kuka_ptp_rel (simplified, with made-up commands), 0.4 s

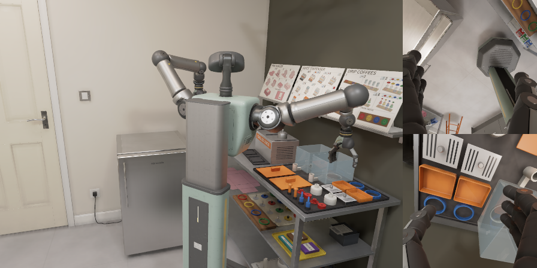R joints -22 114 10 107 -68 14 44, 447 -513 182, 6 -4 -100, 29 96 -2, 96, tips 0 -60 146, 23 54 147, 0 54 147, -23 54 147. L joints 1 137 9 121 -68 44 -137, 392 400 360, 0 0 -100, 0 -100 0, 126, tips 0 76 145, 23 -74 147, 0 -74 147, -23 -74 147. Torso joints 730. Base. Camera -1151 -684 728, 79 54 -27, 57 -82 1

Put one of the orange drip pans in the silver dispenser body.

R: PTP_REL {A1 12.78, A2 -10.44, A3 -15.60, A4 -5.78, A5 0.53, A6 -8.51, A7 0.71}
R: GRIP(69.3)
R: SET_thumb({thumb_x 0.0, thumb_y 10.3, thumb_z -0.8})
R: SET_index({index_x 0.0, index_y -12.8, index_z -0.2})
R: SET_middle({middle_x 0.0, middle_y -12.8, middle_z -0.2})
R: SET_ring({ring_x 0.0, ring_y -12.8, ring_z -0.2})
L: PTP_REL {A1 -0.18, A2 -0.02, A3 -0.03, A4 -0.11, A5 0.07, A6 -0.07, A7 -0.05}
